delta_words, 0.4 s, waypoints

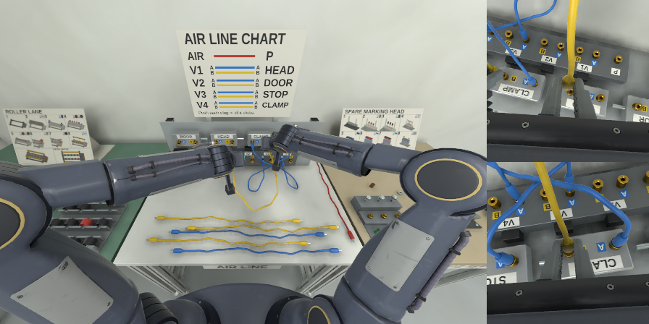R 118 431 569, -6 68 73, -100 -9 0, 14. L -42 412 460, 10 66 74, -99 15 0, 14. Base. Camera 626, 0 67 74, 100 0 0

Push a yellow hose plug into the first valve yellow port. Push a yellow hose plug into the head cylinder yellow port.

R right 1 down 1 away 30 tipnear 1 close 14 L right 0 tipaway 0 close 14 B500500500
